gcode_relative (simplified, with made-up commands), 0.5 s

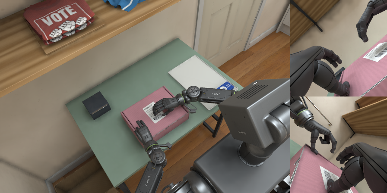R 483 -5 907, 20 67 -71, 20 68 70, 48, tips 13 9 102, 17 70 105, 4 70 105, -11 70 103, -23 72 92. L 479 112 906, 74 -10 -67, -67 9 -74, 45, tips 13 -12 102, 20 -69 105, 5 -69 105, -8 -34 56, -18 -33 50. Base. Camera 25 291 1875, 51 -26 -82, -58 -81 -11

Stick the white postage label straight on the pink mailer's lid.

T1 G91 G1 X-7.8 Y-31.1 Z42.5 A0.2 B0.0 C-3.0 S80.6
T1 M100 (thumb) 1.0 -11.9 -1.1
T1 M100 (index) 0.1 11.0 0.0
T1 M100 (middle) 0.0 10.8 0.0
T1 M100 (ring) 0.0 10.8 0.0
T1 M100 (little) -0.1 7.0 -2.0
T2 G91 G1 X1.8 Y1.1 Z28.7 A0.0 B0.0 C0.0 S79.1
T2 M100 (thumb) 1.3 9.6 -0.7
T2 M100 (index) 0.0 -10.8 0.0
T2 M100 (middle) 0.0 -11.0 0.0
